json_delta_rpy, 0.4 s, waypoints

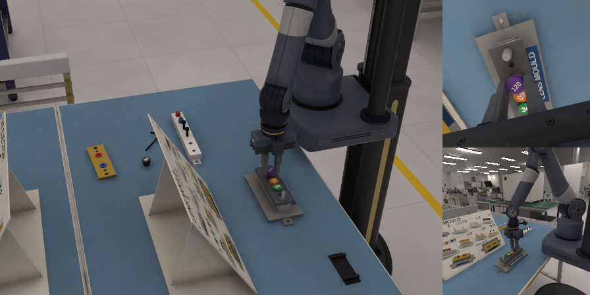R 297 245 878, 0 0 -100, -100 0 0, 23. Base. Camera 830 1494 1910, -24 -78 -58, -96 29 1

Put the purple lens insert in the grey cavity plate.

{"arm": {"position": {"x": 0.2, "y": 0.3, "z": -12.4}, "grip": 0.00}, "base": {"forward": 0.0, "left": -0.1, "turn_left": 0.0}}
